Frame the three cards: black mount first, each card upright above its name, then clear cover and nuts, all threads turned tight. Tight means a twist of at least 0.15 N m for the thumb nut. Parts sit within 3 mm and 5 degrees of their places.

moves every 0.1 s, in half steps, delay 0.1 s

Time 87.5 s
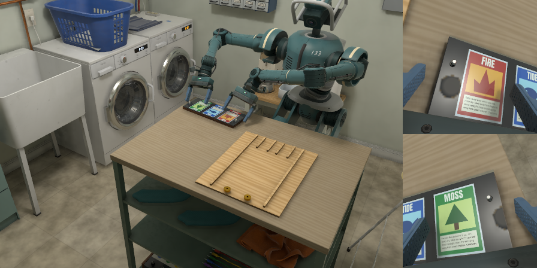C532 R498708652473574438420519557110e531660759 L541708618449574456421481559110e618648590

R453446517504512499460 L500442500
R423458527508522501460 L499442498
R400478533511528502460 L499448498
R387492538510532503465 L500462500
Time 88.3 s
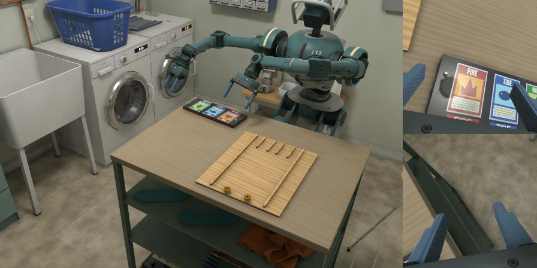C532 R459698665451578461447509584060e527661752 L541691618449574456421481559110e621638590

R384500541505534511500e480506453
R388498543504532512500e480510450
R397504539502530513500
R412504532502526513500
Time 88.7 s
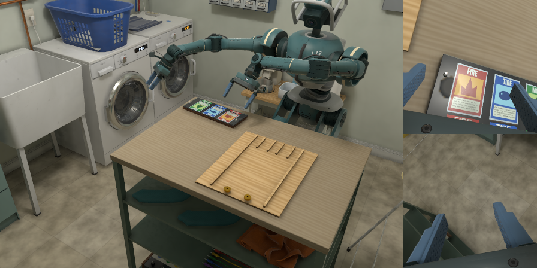C532 R434698674438575477468503595060e522663741 L541691618449574456421481559110e621638590

R432506525501520512500
R455508516502512509500
R476510508501506504500
R490506503
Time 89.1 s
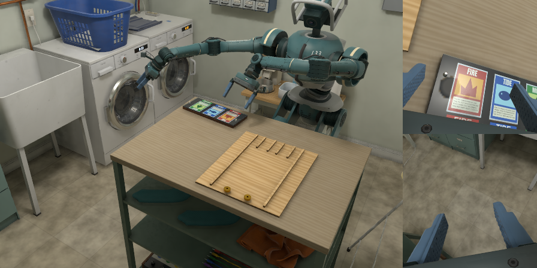C532 R421699678431571486481501598060e519665732 L541691618449574456421481559110e621638590

R497504500501502502500
R500502500
hold
hold
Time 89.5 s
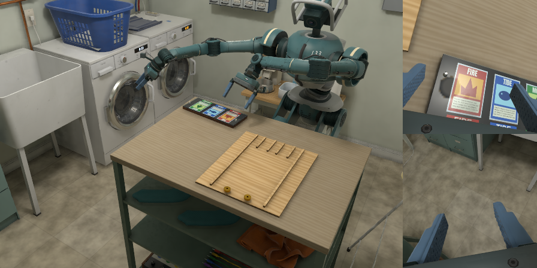C532 R420700679431571487482500598060e519665730 L541691618449574456421481559110e621638590

hold
B500500502
B500499508
B500499517
B499498527
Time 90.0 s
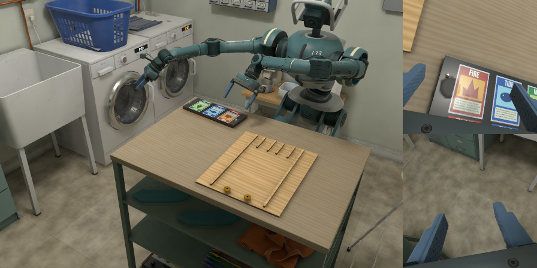C532 R420700675431571486480500598060e519665729 L542691617450574455420481557110e622638589

B499498536
B499497544
B499496551
B499496558
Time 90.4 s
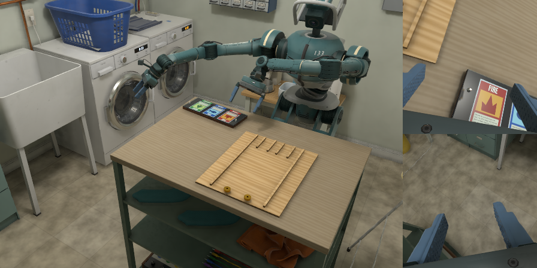C532 R422700650433571478469500595060e514665717 L551691606456574450414481547110e631638588

B499496564
B498495569
B498495573
B499495576
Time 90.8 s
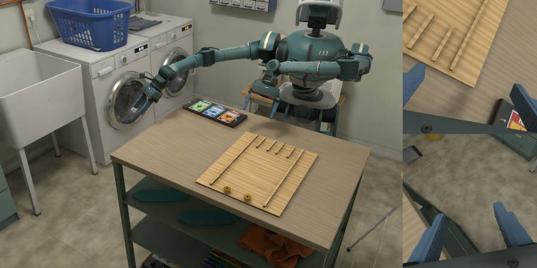C532 R433700607439571465450500587060e509665692 L567691590467574442406481529110e649638589

B499494579
B498494580
B498495580
B499495578
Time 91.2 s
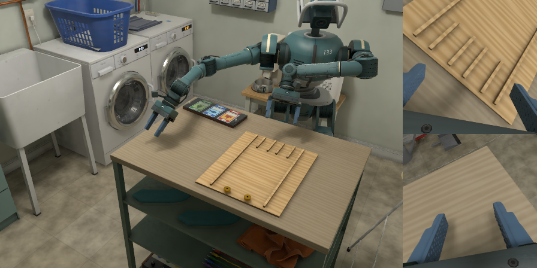C532 R457700560449571451431500572060e510665662 L591691576482574435402481506110e671638595

B499494577
B498495573
B498495569
B499496565
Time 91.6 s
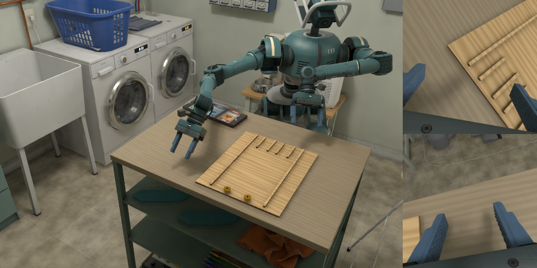C532 R489700522462571441416500554060e518665633 L616691569497574433403481483110e690638606

B499496559
B499496552
B499497544
B499498535
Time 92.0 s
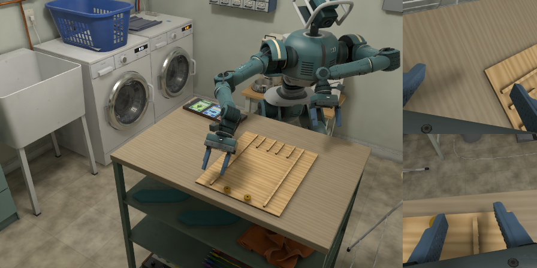C532 R519700499473571435408500539060e529665612 L636691567509574433408481466110e703638617

B499498527
B500499518
B500499509
hold
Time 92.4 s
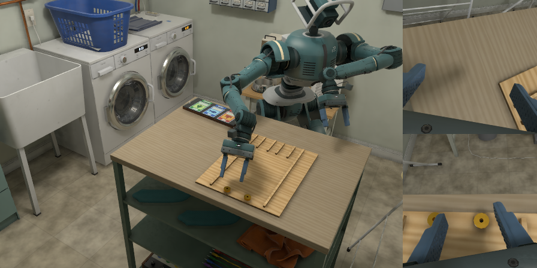C532 R533700490478571433405500532060e535665603 L645691567514574434411481460110e708638623

hold
hold
hold
R491514500500500500473
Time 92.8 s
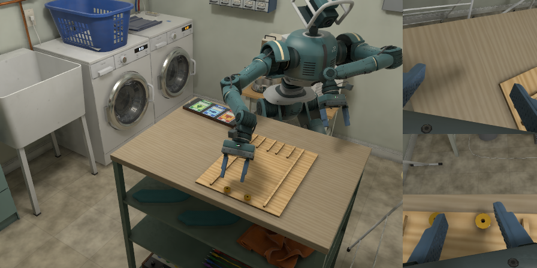C532 R533700490478571433405500532060e536665602 L645691567514574434411481459110e708638623

R485530500
R483540499
R487542499
R489536499
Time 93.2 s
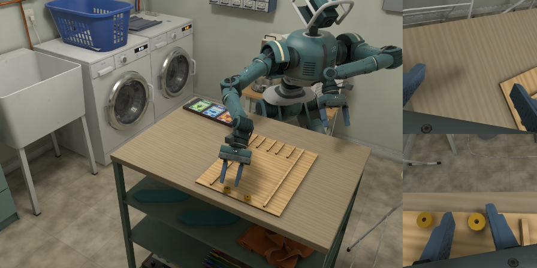C532 R530707490478571433405500532037e536667602 L645691567514574434411481459110e708638623

R496524500
R499512502
hold
hold
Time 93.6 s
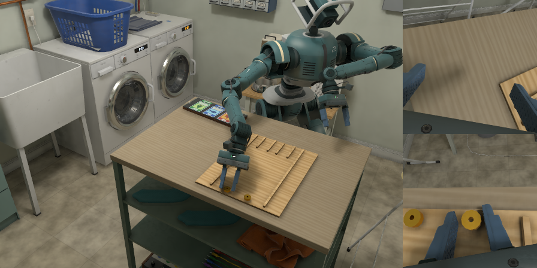C532 R530712490478571433405500532033e536669602 L645691567514574434411481459110e708638623

R500500500500500500483
hold
hold
hold
hold
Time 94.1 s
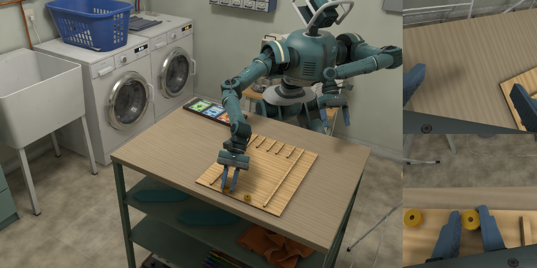C532 R530712490478571433405500532023e536669602 L645691567514574434411481459110e708638623

hold
R500486500500500500490 L500500500500500500460
R500468500 L500500500500500500460
R500452500 L500500500500500500460
R500446500 L500500500500500500460
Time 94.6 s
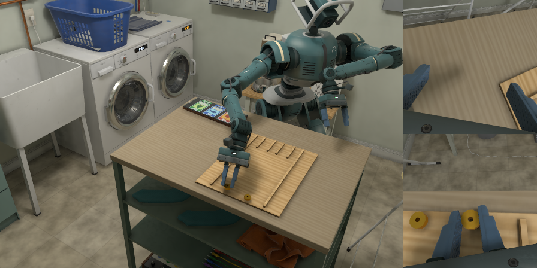C532 R529707490478571433405500532022e536668603 L645691567514574434411481459095e708638623

R501456498
R501472498
R500486500
hold
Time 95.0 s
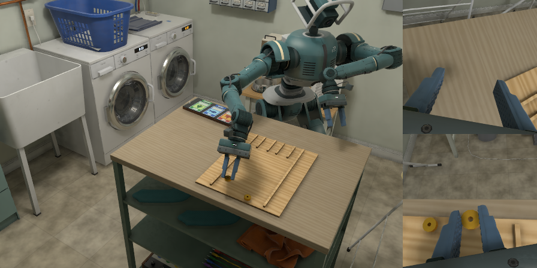C532 R529699490478571433405500532022e535665602 L645691567514574434411481459060e708638623

hold
hold
B500500498
B500500494
R500500500 B500500488
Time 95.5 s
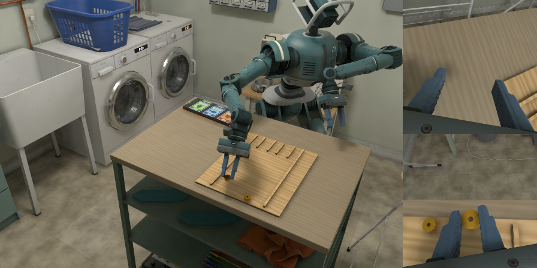C532 R529698491477571433405500532022e535665603 L644691567514574434410481460060e708638623

B500500481
B500500474
B500500467
B500500461
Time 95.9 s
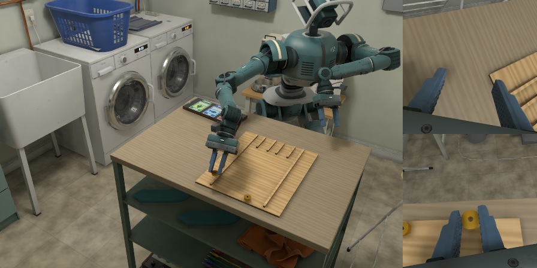C532 R516698498473571435408500538022e530665608 L636691567509574433408481466060e704638619

B500500456
B500500451
B500500445
B500500440
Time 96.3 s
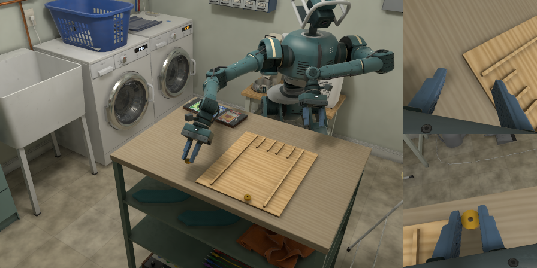C532 R490698517464571439414500551022e520665623 L618691568500574433404481479060e694638611

R500500500 B500500436
B500500432
B500500428
B500500426
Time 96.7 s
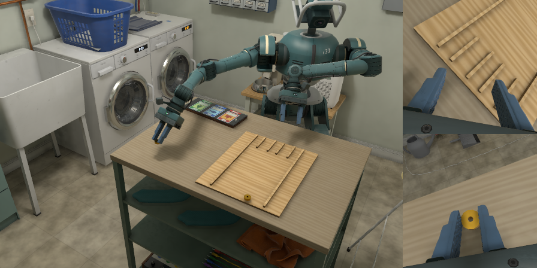C532 R457698551453571448426500567022e509665647 L594691574486574434402481499060e677638601

B500500423
B500500420
B500500418
B500500417
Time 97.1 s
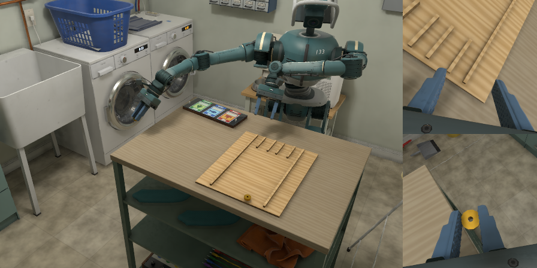C532 R429698598441571461444500583022e503665678 L567691588471574439404481523060e655638594

B500500418
B500500417
B500500417
B500500419
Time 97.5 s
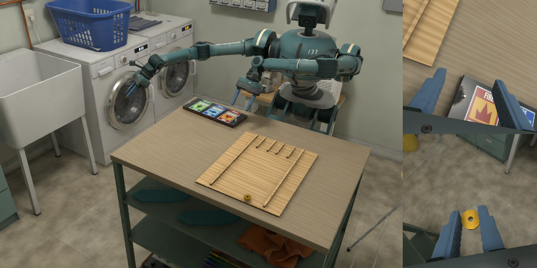C532 R412698653433571477467500594022e504665713 L543691609456574449413481546060e629638592

B500500420
B500500422
B500500426
B500500429
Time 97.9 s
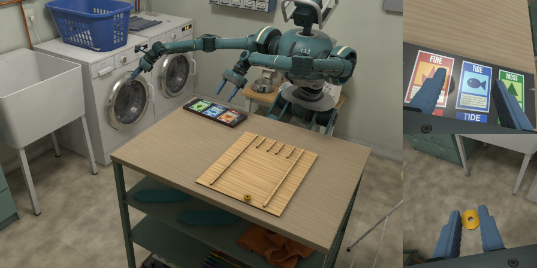C532 R410698709430571494491500600022e513665745 L526691634445574461427481566060e605638597

B500500432
B500500436
B500500441
B500500445
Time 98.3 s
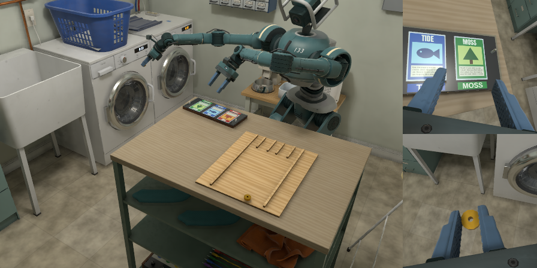C532 R418698755430571508512500599022e528665769 L517691658438574473442481579060e586638606

B500500451
B500500456
B499500462
B500500468
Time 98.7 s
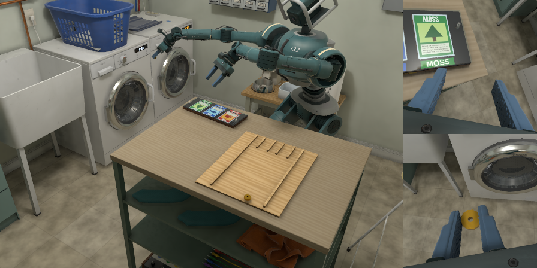C532 R430698786432571518526500597022e541665785 L513691676435574482455481587060e574638614

B500500475
B500500481
B500500487
hold
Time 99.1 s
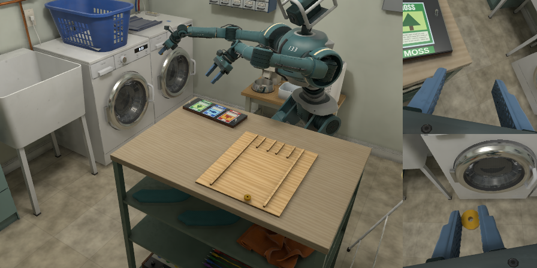C532 R438698801433571523533500594022e549665793 L513691685434574487461481590060e568638620

hold
hold
hold
hold
R505500483501498498500 L503500484500498500500
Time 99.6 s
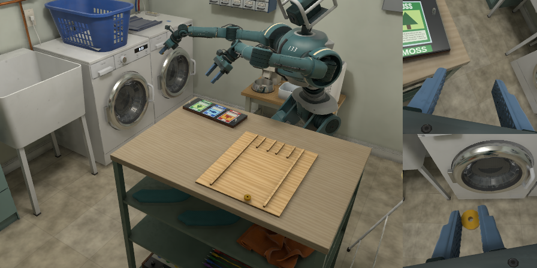C532 R438698802433571524534500594022e550665794 L513691685434574487461481590060e567638620

R513500464499494497500 L505502463
R523500438500488496500 L511502435499496497500
R531500413500482496500 L515504411497492497500
R540500393499480493500 L517504392497490497500
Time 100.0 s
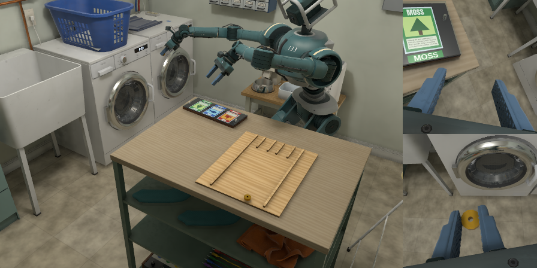C532 R441698794434572520529499596022e552665796 L514691677435574486460481590060e569638613

R545500382499478493500 L518504379497490497500e541494406
R545500376499476493500 L520504374497490497500e550496404
R545502376498476495500 L520506374497488497500e557498409
R543502375498476495500 L517506375497488497500e563500416
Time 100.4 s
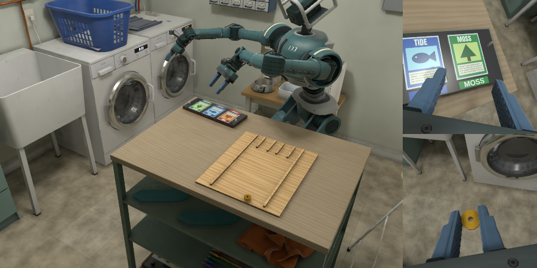C532 R451698769434575510513499599022e554665798 L518692651438575480453484587060e577637593

R543502375498474495500 L518504373495490496500e571502417
R545500376497474497500 L520504374495490496500e574504425
R546500378498476499500 L519504375497488497500
R545500376498476499500 L519504375496488498500
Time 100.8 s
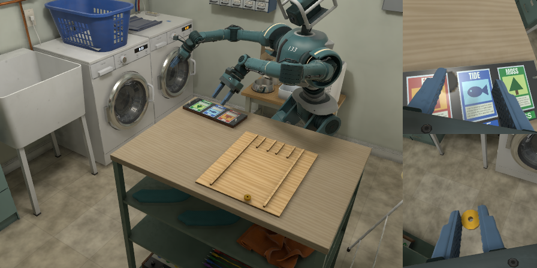C532 R461699742436577496494500600022e552666795 L522693623441576473446487583060e593638575

R545500376498474499500 L520504374496488498500
R545500376498474499500e469504460 L519504375496490498500e581512454
R545500376497476501500 L520504374494490498500e576508465
R545498376497476503500 L518504373496488498500
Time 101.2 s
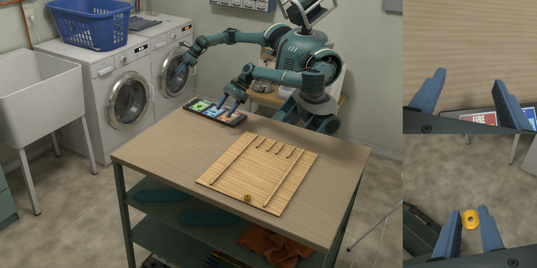C532 R472699715438577484475500597022e546668788 L527694595445577467439490578060e611641563

R546500378498476504500 L517504375496488498500
R546498378498476504500 L519504375496490498500
R545498378497476503500 L520504374494490499500
R543498381498476506500e474506430 L519502375494488499500e547512492
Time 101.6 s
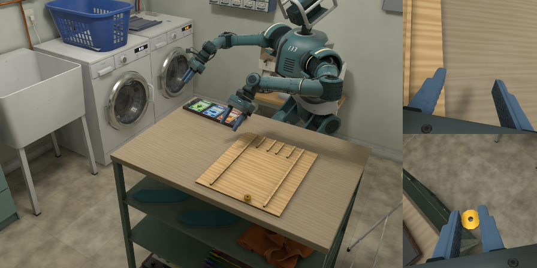C532 R483698688440575471458501591022e538671774 L531695567449576460432493573060e627646557

R542502388497478507500e478504431 L519502375496488500500e539508495
R537504405498482506500 L519504375496490500500e535508495
R528506425498486504500 L519504375496490500500
R519510452498490504500 L518504373496490500500
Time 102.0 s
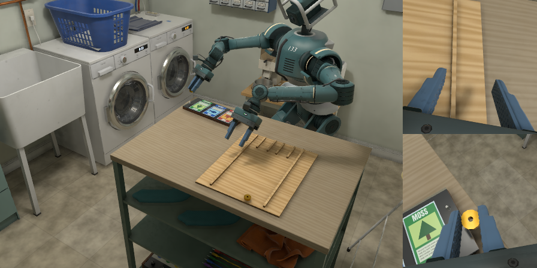C532 R492699664443572461444500583022e533672759 L536696539453575454426496568060e636648555

R511516474499494502500 L518502373494490499500
R505510489 L519502377494488499500
L519502377495488502500
L518506379495490502500e475498502
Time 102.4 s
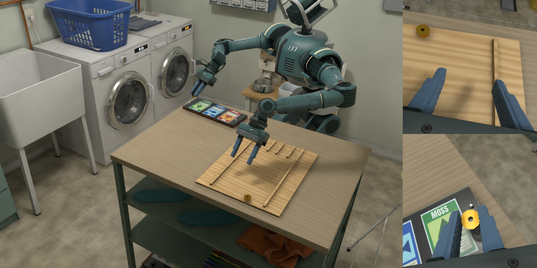C532 R495701656444571457439500579022e533674754 L540697511457573447421498561060e637650555

L516510387494492499500
L511518409496492500500
L509530434497494501500
L504530465
